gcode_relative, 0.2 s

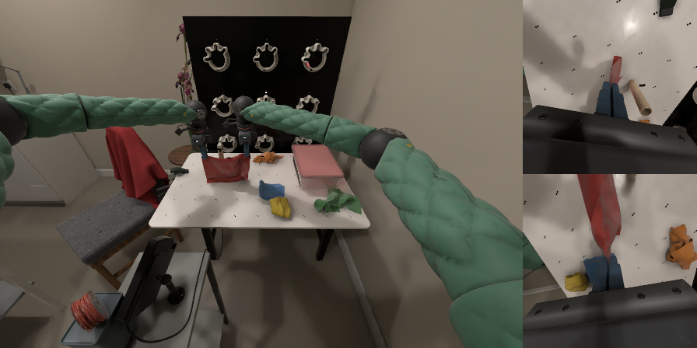R 907 100 190, 2 0 -100, 100 3 2, 2. L 901 296 175, 2 0 -100, 100 3 2, 2. Base. Head 2 36. Camera 155 7 636, 80 3 -60, 4 -100 0

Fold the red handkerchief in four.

T1 G91 G1 X-19.9 Y-1.2 Z-12.4 A0.1 B-0.5 C0.0 S0.0
T2 G91 G1 X-19.5 Y-0.5 Z-12.3 A0.0 B-0.9 C0.0 S2.5
